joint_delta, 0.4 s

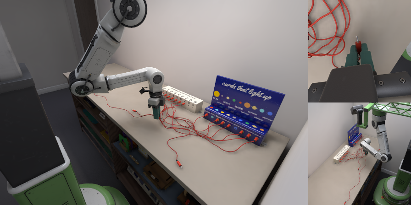R joints 37 -45 -27 138 -22 -94 45, 449 -12 81, 2 -5 -100, -90 -43 0, 10. Torso joints 586. Base. Camera -31 -548 576, 57 66 -50, 76 -65 0

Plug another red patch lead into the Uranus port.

R462653546459581407345490 B500500500
